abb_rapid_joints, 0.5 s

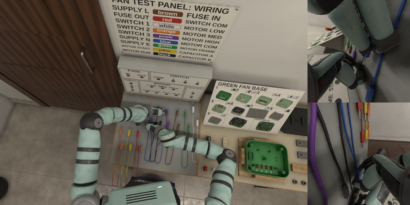R joints 72 37 -72 107 39 -55 11, 532 44 11, 69 -1 -73, 1 100 0, 1, tips 14 29 91, 16 48 92, 5 37 54. L joints 114 35 -130 87 135 10 -69, 615 21 0, 57 0 -82, 0 100 0, 0, tips 15 -30 89, 16 -48 90, 6 -37 54. Torso joints 176. Base. Camera 223 -11 1146, 35 5 -93, 14 -99 0
T_ROB_R: MoveAbsJ [71.7,36.6,-72.0,106.8,39.1,-54.7,11.5], vmax, fine, tool0;
T_ROB_R: g_MoveTo 1.1;
T_ROB_R: Set_thumb [14.4,28.6,90.7];
T_ROB_R: Set_index [15.7,48.2,91.9];
T_ROB_R: Set_middle [5.2,36.6,53.8];
T_ROB_L: MoveAbsJ [114.0,34.7,-129.7,87.1,134.8,9.5,-68.9], vmax, fine, tool0;
T_ROB_L: g_MoveTo 0.3;
T_ROB_L: Set_thumb [14.9,-29.5,89.4];
T_ROB_L: Set_index [15.5,-48.2,90.5];
T_ROB_L: Set_middle [5.8,-36.6,53.8];
Set_torso [175.5];
Set_base [0.0,0.0,0.0];

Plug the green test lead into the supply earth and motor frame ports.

T_ROB_R: MoveAbsJ [73.4,42.6,-70.8,112.1,43.5,-55.2,10.9], vmax, fine, tool0;
T_ROB_R: g_MoveTo 0.0;
T_ROB_R: Set_thumb [15.5,38.6,84.8];
T_ROB_R: Set_index [17.7,37.1,85.9];
T_ROB_R: Set_middle [5.2,37.6,52.5];
T_ROB_L: MoveAbsJ [114.1,37.8,-129.3,89.2,133.3,8.9,-69.0], vmax, fine, tool0;
T_ROB_L: g_MoveTo 0.0;
T_ROB_L: Set_thumb [15.4,-36.2,86.0];
T_ROB_L: Set_index [16.8,-40.7,86.8];
T_ROB_L: Set_middle [5.8,-38.5,51.7];
Set_base [0.0,0.1,0.0];
